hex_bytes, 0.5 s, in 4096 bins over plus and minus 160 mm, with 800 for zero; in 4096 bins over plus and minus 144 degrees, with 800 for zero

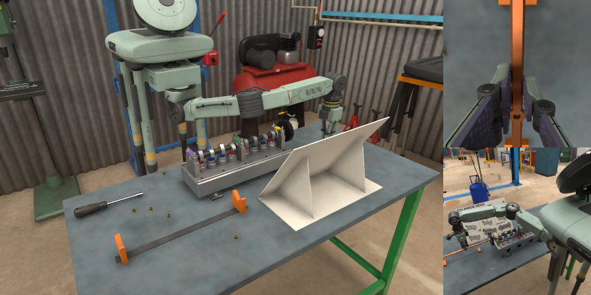R 432 573 1142, 0 100 0, -50 0 86, 11. Base. Camera 652, -1 47 88, 100 3 0

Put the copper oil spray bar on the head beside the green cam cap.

81980C360800800800F20800800800
